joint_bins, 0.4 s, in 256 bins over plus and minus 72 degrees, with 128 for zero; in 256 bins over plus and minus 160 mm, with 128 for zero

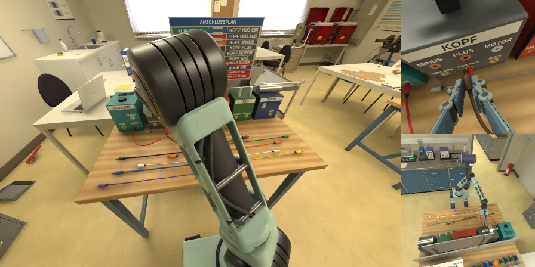R joints -45 26 -21 95 -14 29 38, 636 240 116, 58 0 -81, 0 -100 0, 17. Torso joints 252. Base. Head -9 41. Camera 3 122 547, 74 -11 -66, -15 -99 0

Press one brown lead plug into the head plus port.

132 130 130 124 130 130 125 0 128 128 128 128 128 128
